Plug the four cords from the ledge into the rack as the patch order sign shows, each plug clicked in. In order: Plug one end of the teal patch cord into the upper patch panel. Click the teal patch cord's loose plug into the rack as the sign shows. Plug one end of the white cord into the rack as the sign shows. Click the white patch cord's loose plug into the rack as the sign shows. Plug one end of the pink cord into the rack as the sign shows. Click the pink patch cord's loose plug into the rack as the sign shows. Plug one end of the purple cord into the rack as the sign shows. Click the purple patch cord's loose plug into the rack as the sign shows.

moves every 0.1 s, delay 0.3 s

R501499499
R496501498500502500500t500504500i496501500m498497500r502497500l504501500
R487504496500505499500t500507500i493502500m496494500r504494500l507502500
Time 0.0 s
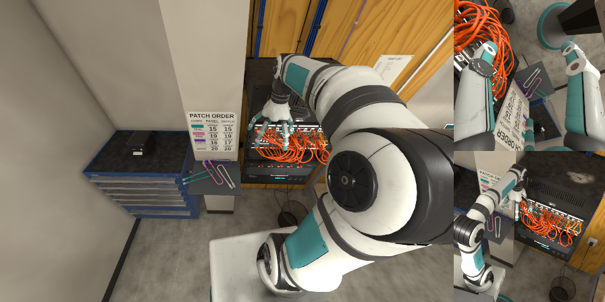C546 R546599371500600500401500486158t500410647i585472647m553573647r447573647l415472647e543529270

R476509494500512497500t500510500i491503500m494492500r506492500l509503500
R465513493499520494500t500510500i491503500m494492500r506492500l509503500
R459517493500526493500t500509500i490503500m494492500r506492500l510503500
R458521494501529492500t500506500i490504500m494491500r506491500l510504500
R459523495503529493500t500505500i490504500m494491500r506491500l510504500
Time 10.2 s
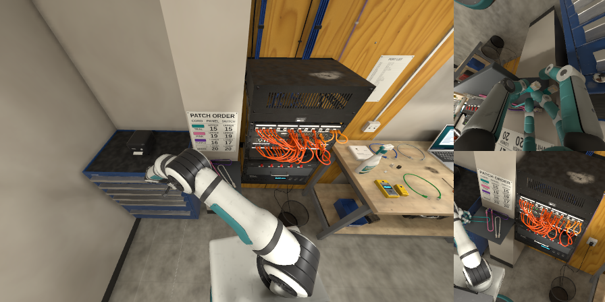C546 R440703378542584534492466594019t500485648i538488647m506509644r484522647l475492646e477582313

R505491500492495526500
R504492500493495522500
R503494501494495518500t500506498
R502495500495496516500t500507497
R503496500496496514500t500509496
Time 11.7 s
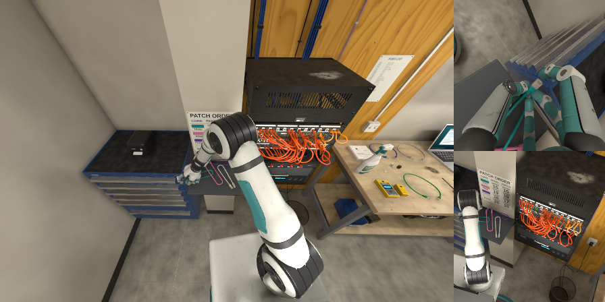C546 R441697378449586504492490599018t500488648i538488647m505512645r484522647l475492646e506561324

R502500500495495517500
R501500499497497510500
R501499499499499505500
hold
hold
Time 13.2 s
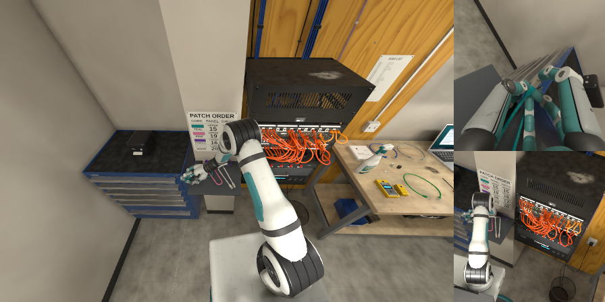C547 R440696378417555487482496598014t500488647i536489647m505511645r488517645l480493645e513574338

hold
hold
R501495499t500504497i487504498r507490495l512504496
R501492499t500506495
R501493499t500508493i487504497l512504495
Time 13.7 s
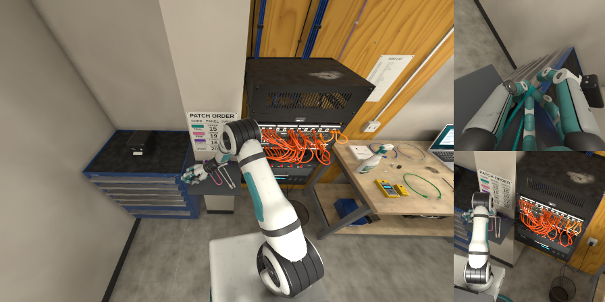C547 R440696378417555487482496598012t500488648i532490647m506511645r490514644l483494644e513574338

Rt500511492i487504495l512506493
Rt500512492i486504494l512506493
Rt500514493i486504493r502492496l512506493
Rt500509498i492502500m493491496r503491498l509504498
Rt500524485i487504494m490486489r505486492l513505492
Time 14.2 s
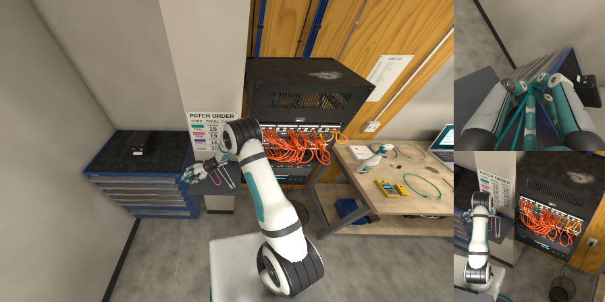C547 R440694378417555487482496598009t500488646i520494645m508510645r495511643l489495643e513573337

Rt500526482l514505490
Ri487503492l515506489
Rt500523483l515506489
hold
R502499499
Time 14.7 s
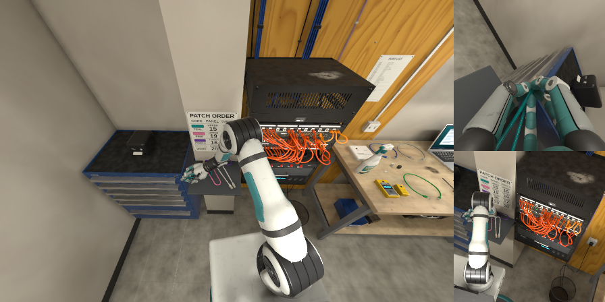C547 R440694378417555487482496598007t500491646i516496646m508511646r496512644l491496643e513573337

hold
hold
hold
R501498499503500501500
R502498499507501502500
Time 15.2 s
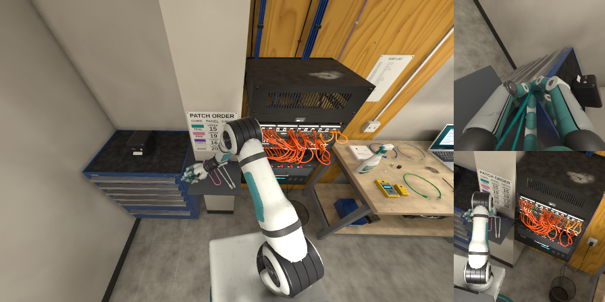C547 R440694378417555487482496598008t500492646i516497646m508512646r496512643l491497643e513573337

R503496499511502504500
R503495499515502506500
R504495499517503507500
R504496499517503507500
R503496501515500506500
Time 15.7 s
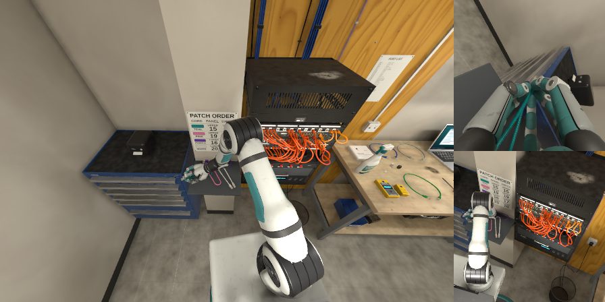C547 R441694378415553493483487598008t500492646i516497646m508512646r496512643l491497643e514572336

R501496504513497505500
R499495508510493503500
R497494511508489501500
R498495510505489499500
R499497507503493499500
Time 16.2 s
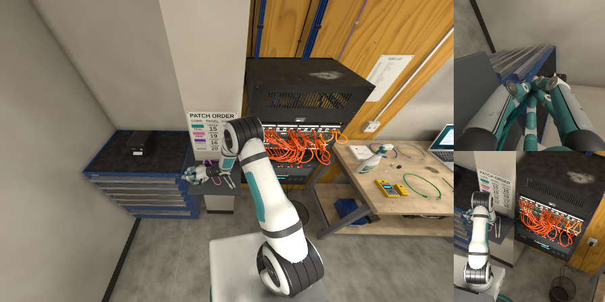C546 R441692380410543508488458590008t500492646i516497646m508512646r496512643l491497643e514572337

R500497503
R501498500500499500500
hold
hold
hold
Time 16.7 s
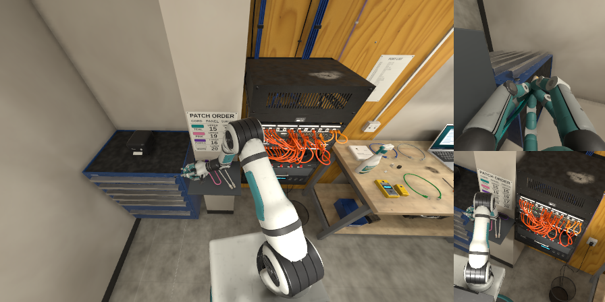C547 R440690384409542499475450583008t500492646i516497646m508512646r496512643l491497643e515574338

hold
hold
hold
hold
hold
